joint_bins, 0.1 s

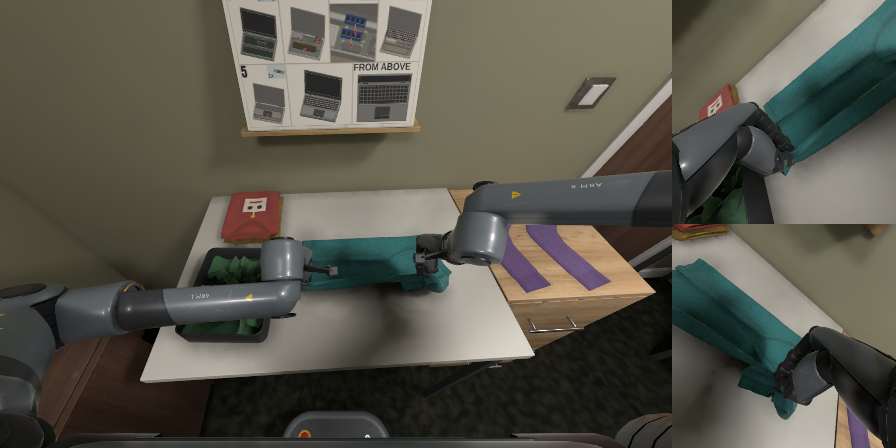R joints 97 84 -117 123 -119 43 -109, 444 -209 112, -17 0 -99, 98 4 -17, 0, tips 16 37 121, 23 44 123, 6 48 124, -13 47 121. L joints 40 54 -74 127 23 -80 88, 447 78 59, -16 -1 -99, -99 -3 16, 0, tips 16 -36 124, 24 -51 125, 6 -50 125, -13 -48 121. Torso joints 739. Base. Head 0 49. Camera 128 0 641, 66 0 -75, 0 -100 0

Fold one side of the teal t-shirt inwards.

135 123 123 120 140 126 121 0 128 128 128 128 128 128 128 128 128 128 128 128 130 128 130 127 134 127 125 0 128 128 128 128 128 128 128 128 128 128 128 128 127 128 128 128 128 128
